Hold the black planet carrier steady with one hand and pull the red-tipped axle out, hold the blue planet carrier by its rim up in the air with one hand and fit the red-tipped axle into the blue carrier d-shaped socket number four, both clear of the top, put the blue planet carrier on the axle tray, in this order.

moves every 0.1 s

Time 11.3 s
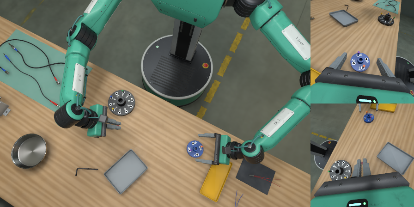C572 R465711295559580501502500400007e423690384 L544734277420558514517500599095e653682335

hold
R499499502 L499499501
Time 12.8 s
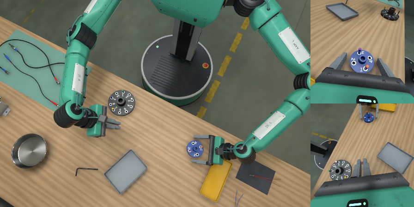C572 R464711295560580501502500400007e423690384 L541744277420559514517500599095e650686333

L500498501500500500460
L500499501500500500460
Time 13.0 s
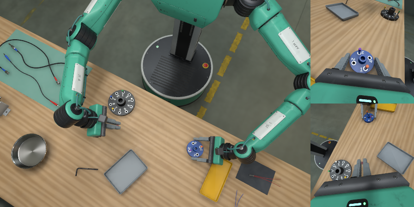C572 R464711295560580501502500400007e423690384 L541744277420559514517500599074e650686333

L500499501500500500490
L500499501500500500490
L500499501500500500490
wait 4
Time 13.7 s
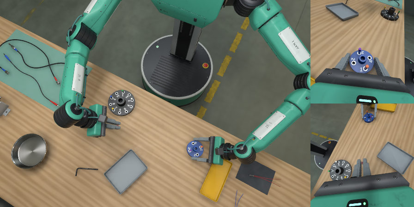C572 R464711295560580501502500400007e423690384 L541744277420559514517500599074e650686333

R503498500 L499494501
R506498498 L498487501e498493497
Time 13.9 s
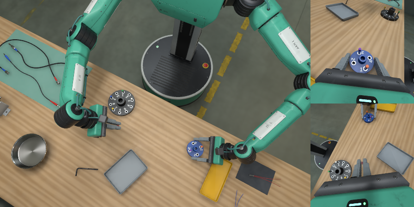C572 R465711294560580501502500400007e424690384 L541743277420559514517500599074e650686333

R513496493500501500500 L489474500
R519495490 L478466499500501500500
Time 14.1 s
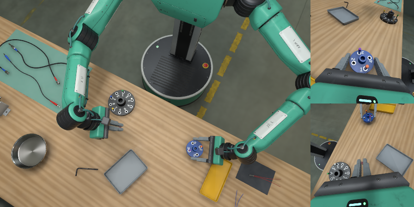C572 R468710292560580501502500400007e425690383 L539738277420559514517500599074e649684332

R523495488500501500500 L463468498500502500500
R523495487500501500500 L452475496499502500500
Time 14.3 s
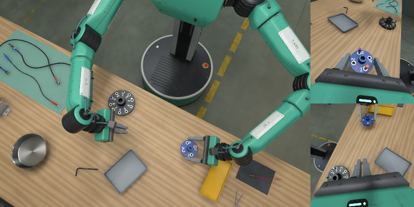C572 R473709289560580501501500400007e429688380 L530732276421559515519500598074e645682329

R524495486500501500500 L446482496500502500500
R524495486500501500500 L446486496500502500500
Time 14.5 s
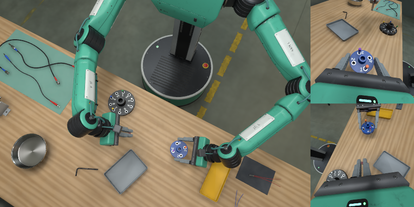C572 R477709287560580501501500400007e434686377 L521729275421559516520500598074e637682325

R524494487 L446487496499503501500e453498479
R524494488499501500500 L447487496
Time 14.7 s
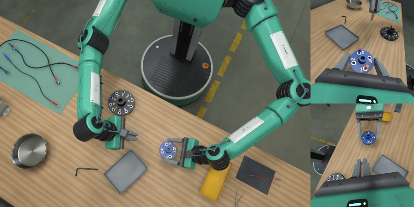C572 R483708283560580501500501400007e438683374 L507726274421558518523500597074e628681320

R523495487499502500500 L448487496499502500500
R522498487 L453489497500502500500
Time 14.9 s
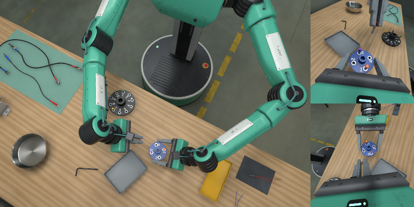C572 R488707280560580499499500400007e443681372 L496724273421559520524500597074e618681317

R519507490500501500500 L468492498
R515514493 L484495500
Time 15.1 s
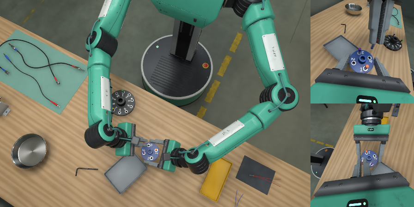C572 R492709277560580499498500400007e448679370 L491723272421558520525500597074e611680315

R509515497 L495497501
R503510501
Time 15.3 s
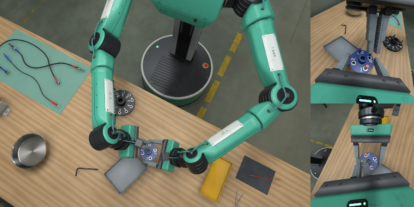C572 R494712276560580499498500400007e451680369 L490723272421558520525500597074e610680315

R499505502
hold
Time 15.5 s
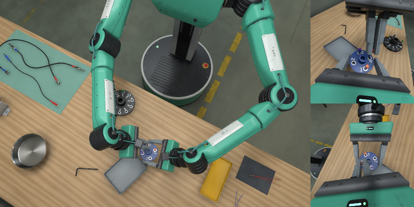C572 R493713276560580499498500400007e451681369 L490723272421558520525500597074e610680315

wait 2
R500498503
hold
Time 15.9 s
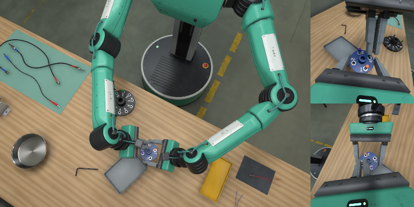C572 R493713276560580499498500400007e451681369 L490723272421558520525500597074e610680315

L501498501
hold
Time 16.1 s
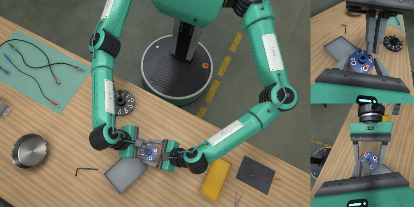C572 R493713276560580499498500400007e451681369 L490723272421558520525500597074e610680315

hold
hold
R501501504500501500500
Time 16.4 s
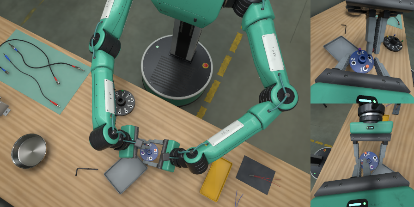C572 R493713276560580499498500400007e451681369 L490723272421558520525500597074e610680315

R502503505
R501504505
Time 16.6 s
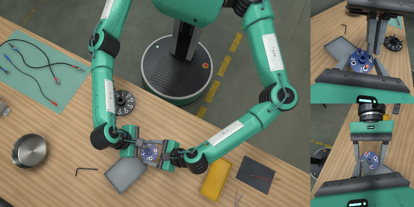C572 R494714277559580499497500400007e450682370 L490723272421558520525500597074e610680315

R500504503
R500504502
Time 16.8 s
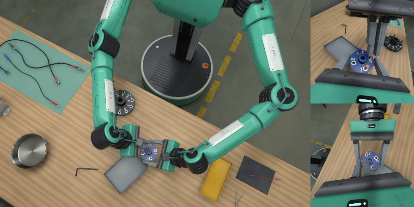C572 R494715277560580499497500400007e449683370 L490723272421558520525500597074e610680315

R500503502
R499503503
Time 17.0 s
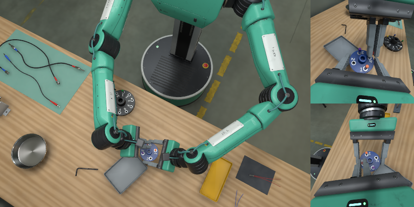C572 R494716277560580499497501400007e450683370 L490723272421558520525500597074e610680315

R499503503
R499502502
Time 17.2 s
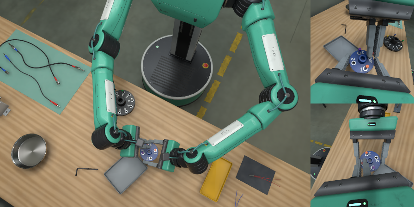C572 R494717277560580499497500400007e449684370 L490723272421559520525500597074e610680315

hold
hold
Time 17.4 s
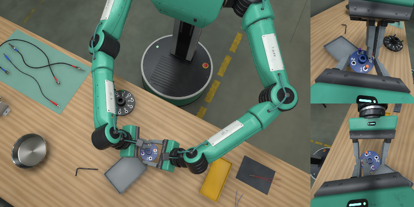C572 R494717277560580499497501400007e450684370 L490723272421559520525500597074e610680315

hold
R499502502
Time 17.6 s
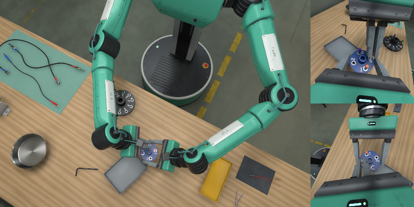C572 R494717277560580499497501400007e450684370 L490723272421558520525500597074e610680315

R499504502
R500505502
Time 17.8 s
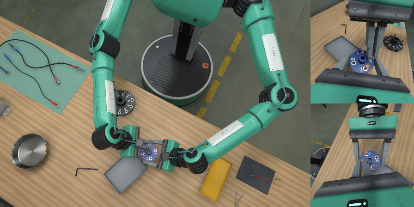C572 R494718277560580499497500400007e450684370 L490723272421559520525500597074e610680315

R500505502
hold
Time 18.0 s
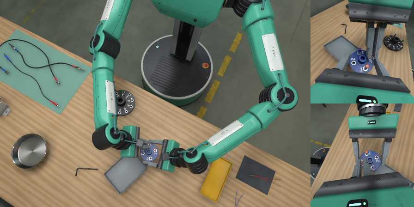C572 R494719277560580499497501400007e450685370 L490723272421559520525500597074e610680315

R499503503 L500496502
hold
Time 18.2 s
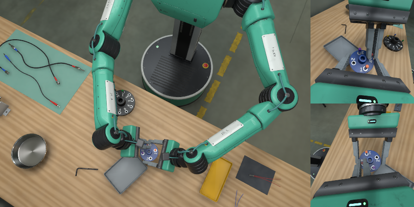C572 R494719277560580499497500400007e450685370 L490723272421559520525500597074e610680315

hold
R500499502
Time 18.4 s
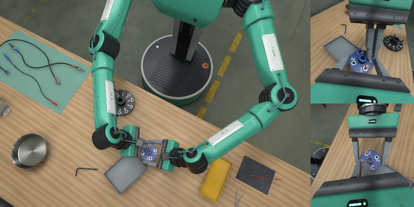C572 R494719277560580499497500400007e449685370 L490723272421559520525500597074e610680315

R500498502
R500498502
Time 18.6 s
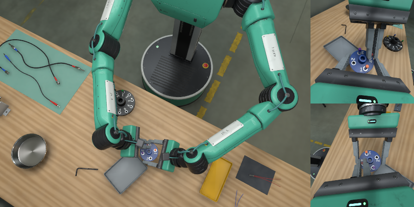C572 R494718277560580499497500400007e450685370 L490723272421558520525500597074e610680315

R500499502499500500510
R499499502499500500507
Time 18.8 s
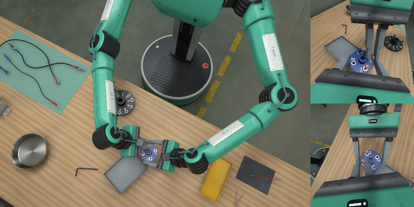C572 R494718277560580499498500400016e449685370 L490723272421558520524500597074e610680315

hold
R499499501500501500500
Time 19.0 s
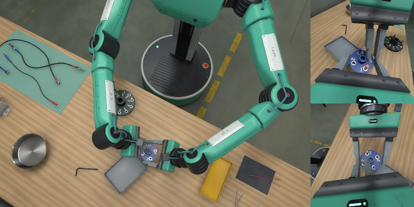C572 R494718277560580499498500400013e449685370 L490723272421558520524500597074e610680315

hold
hold
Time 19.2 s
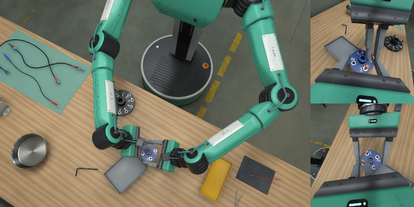C572 R494718277560580499497500400013e449685370 L490723272421558520524500597074e610680315

R499496501
R499486501
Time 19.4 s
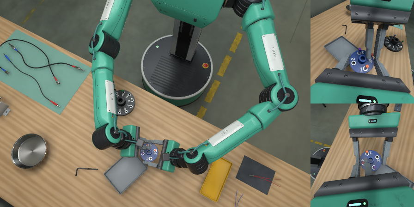C572 R494718277560580499497501400013e449685370 L490723272421558520524500597074e610680315

R499475502
R498470503
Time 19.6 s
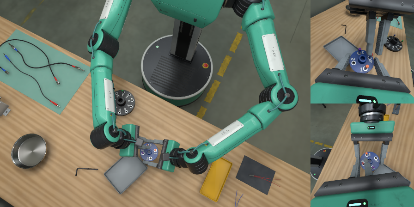C572 R494712277560580498497500400014e449683370 L490723272421558520525500597074e610680315

R493473504 L499499501
R479479507 L495500498500498500500
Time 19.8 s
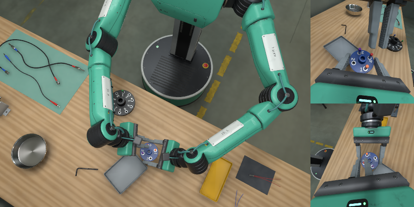C572 R492707278560580498497500400014e448680370 L490723272421558520524500597074e610680315

R465484511500500500540 L488502493500495500500
R454486514500500499540 L475506485500489499500
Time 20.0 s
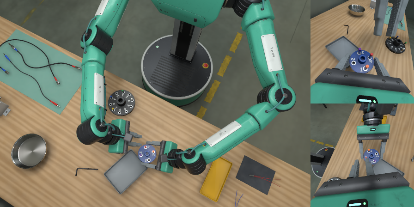C572 R486705279559580498497500400020e443679372 L488724270421558518522500598074e608681315

R452486514500500499540e478497509 L464510477499485500500
R458487513e483496507 L459512472499482500500
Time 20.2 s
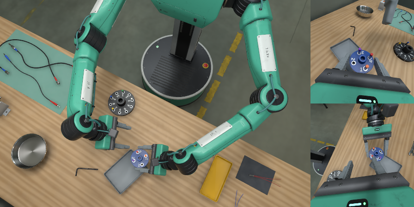C572 R473701282560580498496500400060e437679374 L479727264419559507508500600074e601681314

R470491510e490496505 L461514472499481500500
R484494507 L467519476499483500500
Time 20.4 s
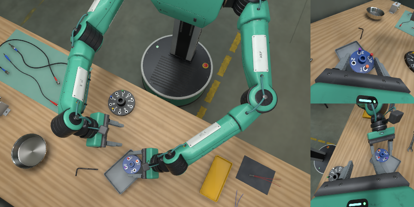C572 R468700284560580498496500400060e434678376 L470731258419559496495500600074e593681314

L476523483499488500500
L487519491499493500500
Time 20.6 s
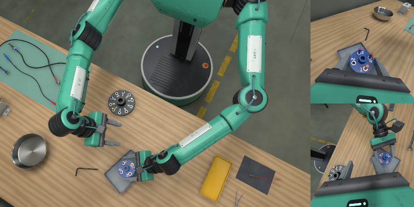C572 R467700284560580498497500400060e433678376 L466736255420559490488500599074e586683314

L495512497
R501498502
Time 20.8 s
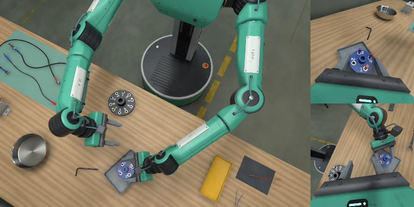C572 R467700284560580498497500400060e433678376 L465738255420559489487500599074e584685315

L501500502
hold
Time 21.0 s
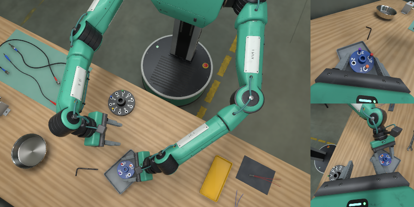C572 R467699284560580498497500400060e433678376 L465738255420559489486500599074e584685315

hold
L500498501
hold
R501499502
R501499502
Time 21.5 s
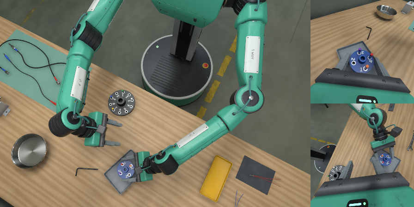C572 R467699284560580498497500400060e433678376 L465739255420559489486500599074e584685315

R501499502
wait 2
L500499501
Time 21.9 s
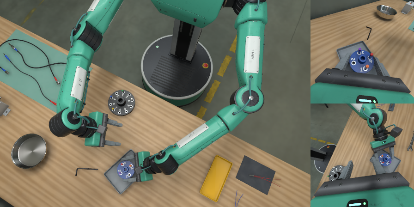C572 R468699284560580498497500400060e433678376 L465739255420559489486500599074e584685315

L500502501
L499507501
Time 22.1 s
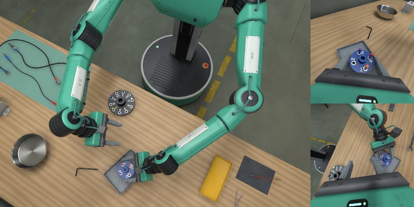C572 R468699284560580498497500400060e433678376 L465740254420559489487500599074e583685315

L499510500
L499509500
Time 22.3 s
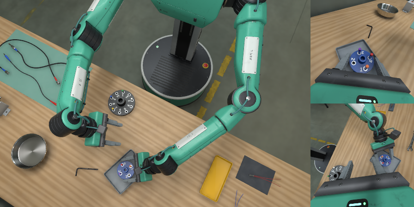C572 R468699284560580498497500400060e433678376 L465742254420559489486500599074e582687316

L500505500500500500510
L500500501500500501509
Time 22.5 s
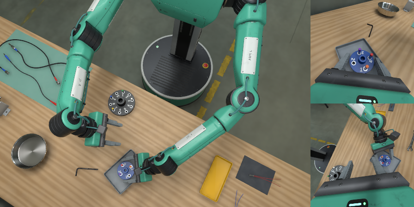C572 R468700284560580498497500400060e433678376 L465743254420559489487500599084e581688316

hold
L501498502
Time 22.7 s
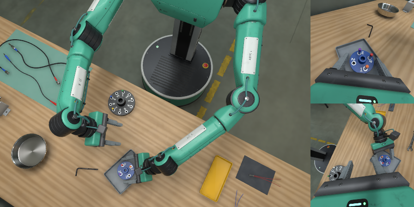C572 R468699284560580498497500400060e433678376 L465743254419558489487500599083e581689316

L500496501
L500492501
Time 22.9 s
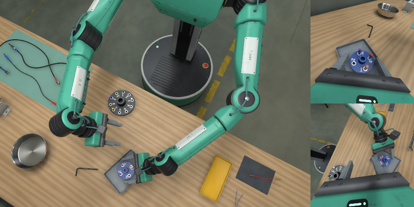C572 R468700284560580498497500400060e433678376 L465742254419558489487500599083e582688316

L501485502
L506470503
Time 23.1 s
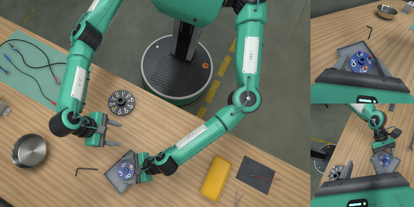C572 R468700284560580498497500400060e433678376 L465739254419558489487500599083e582687315

L513458503
L527456505e529470493
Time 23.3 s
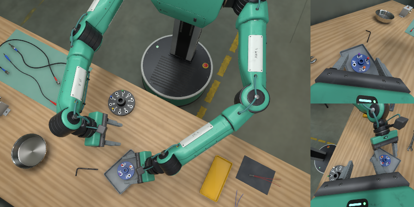C572 R468699284560580498497500400060e433678376 L468730254419558489486500599083e587682314

L536463507e537473496
L531474506e530484499
